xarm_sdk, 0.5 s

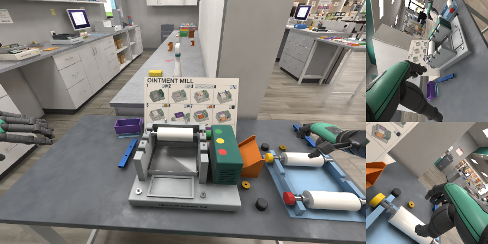R 577 -413 937, 35 -6 -94, 94 9 34, 64, tips 15 7 124, 21 86 125, 4 86 125, -12 87 122, -27 89 109. L 397 402 1064, 50 -4 -86, -32 92 -23, 96, tips 15 12 123, 21 -106 124, 4 -106 125, -13 -107 122, -28 -104 102. Base. Head 3 30. Camera 135 4 1338, 81 4 -58, 5 -100 0
right.set_servo_cartesian([577.4, -413.0, 936.9, 160.1, 4.8, 94.0])
right.set_gripper_position(563)
right.move_thumb(15.1, 7.4, 124.5)
right.move_index(21.2, 86.0, 125.1)
right.move_middle(3.9, 86.1, 125.4)
right.move_ring(-12.1, 87.0, 121.8)
right.move_little(-27.1, 88.9, 108.9)
left.set_servo_cartesian([396.6, 401.9, 1063.5, -165.1, 26.6, -153.8])
left.set_gripper_position(850)
left.move_thumb(15.0, 12.0, 123.1)
left.move_index(21.1, -105.7, 124.2)
left.move_middle(4.0, -106.2, 125.3)
left.move_ring(-12.5, -106.9, 121.6)
left.move_little(-28.1, -104.4, 102.2)
base.move(0.0, 0.0, 0.0)
head.move(2.7, 29.6)

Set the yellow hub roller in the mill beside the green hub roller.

right.set_servo_cartesian([578.5, -429.4, 919.6, 159.5, 0.4, 89.5])
right.move_thumb(15.0, 7.3, 124.5)
right.move_index(21.3, 86.2, 125.1)
right.move_middle(3.9, 86.3, 125.4)
right.move_ring(-12.2, 87.3, 121.8)
right.move_little(-27.0, 89.0, 108.8)
left.set_servo_cartesian([396.7, 401.9, 1063.2, -165.1, 26.6, -153.8])
left.move_index(21.1, -105.6, 124.2)
